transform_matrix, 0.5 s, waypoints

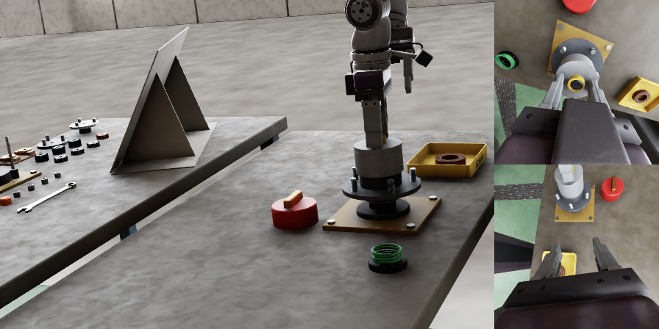R 387 -77 190, -4 64 -77, 100 5 0, 60. L 377 157 151, 1 0 -100, 1 -100 0, 48. Base. Camera 115 1550 520, 33 -90 -27, -94 -31 -12
right matrix: -0.037 0.999 -0.036 0.387 0.766 0.051 0.641 -0.077 0.642 -0.004 -0.766 0.190; gripper: 0.060
left matrix: 1.000 0.007 0.009 0.377 0.007 -1.000 0.002 0.157 0.009 -0.002 -1.000 0.151; gripper: 0.048
base: 0.000 0.000 0.000

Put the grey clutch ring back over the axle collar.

right matrix: -0.036 0.999 -0.036 0.387 0.766 0.051 0.641 -0.077 0.642 -0.004 -0.767 0.190
left matrix: 1.000 0.005 0.007 0.375 0.005 -1.000 0.001 0.170 0.007 -0.001 -1.000 0.173
